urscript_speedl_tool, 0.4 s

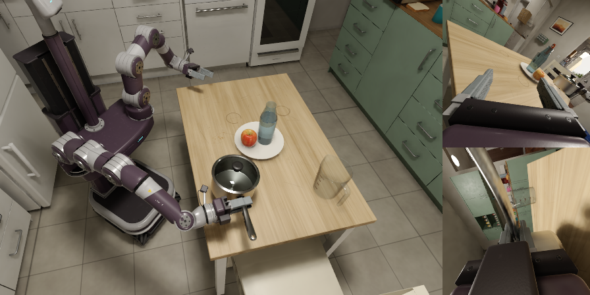R 98 871 465, 95 5 32, -5 100 1, 18. L -66 899 1214, 88 8 -47, -40 -44 -81, 94. Camera 1004, 1 78 63, 100 -1 0

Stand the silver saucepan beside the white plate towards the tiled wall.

speedl(in_tool([-0.146, -0.020, 0.002, 0.00, -0.03, 0.00]), a=5) # right
rq_move(255) # right
speedl(in_tool([0.000, 0.000, 0.000, 0.00, 0.00, 0.00]), a=5) # left
rq_move(0) # left
